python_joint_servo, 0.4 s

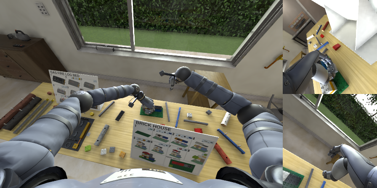R joints 55 40 -63 96 33 -77 62, 616 -212 245, 0 0 -100, 98 -19 0, 54, tips 15 12 124, 24 81 125, 7 81 126, -10 40 66, -22 40 59. L joints 63 9 -98 57 113 -52 -78, 498 -46 86, 0 1 -100, 34 94 1, 25, tips 15 -27 124, 23 -67 125, 7 -67 125, -10 -42 57, -22 -41 51. Torso joints 841. Base. Head 0 52. Camera 126 0 766, 62 0 -78, 0 -100 0
right.servo_j([0.966, 0.706, -1.096, 1.678, 0.570, -1.339, 1.079])
right.gripper.move(0.054)
right.move_thumb(0.015, 0.012, 0.124)
right.move_index(0.024, 0.081, 0.125)
right.move_middle(0.007, 0.081, 0.126)
right.move_ring(-0.010, 0.040, 0.066)
right.move_little(-0.022, 0.040, 0.059)
left.servo_j([1.107, 0.164, -1.708, 0.995, 1.972, -0.901, -1.366])
left.gripper.move(0.025)
left.move_thumb(0.015, -0.027, 0.124)
left.move_index(0.023, -0.067, 0.125)
left.move_middle(0.007, -0.067, 0.125)
left.move_ring(-0.010, -0.042, 0.057)
left.move_little(-0.022, -0.041, 0.051)
torso.move(0.841)
base.move(0.000, 0.000, 0.000)
head.move(0.001, 0.900)

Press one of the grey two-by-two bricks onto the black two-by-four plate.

right.move_thumb(0.015, 0.011, 0.124)
right.move_middle(0.007, 0.082, 0.125)
right.move_ring(-0.010, 0.041, 0.065)
right.move_little(-0.021, 0.040, 0.059)
left.servo_j([1.140, 0.145, -1.735, 1.026, 1.886, -0.709, -0.995])
left.gripper.move(0.010)
left.move_thumb(0.021, -0.070, 0.102)
left.move_index(0.020, -0.042, 0.115)
left.move_middle(0.005, -0.046, 0.115)
left.move_ring(-0.010, -0.043, 0.056)
left.move_little(-0.022, -0.042, 0.050)
